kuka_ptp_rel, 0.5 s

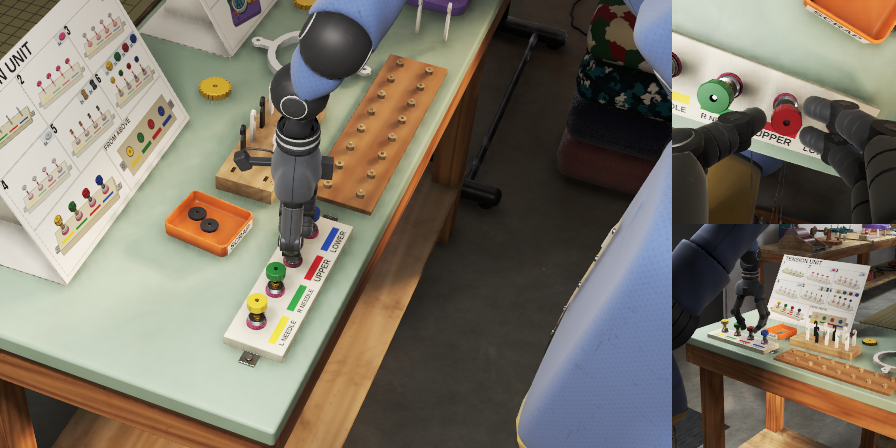R joints 135 5 -122 119 -45 27 -97, 566 112 931, 0 0 -100, 50 -87 0, 31, tips 0 -27 177, 15 26 178, -15 26 178. Torso joints 543. Base. Camera -86 1071 2071, 37 -62 -69, -82 -56 6

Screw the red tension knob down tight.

PTP_REL {A1 2.52, A2 -1.49, A3 -3.03, A4 0.31, A5 4.31, A6 0.68, A7 -37.58}
GRIP(30.7)
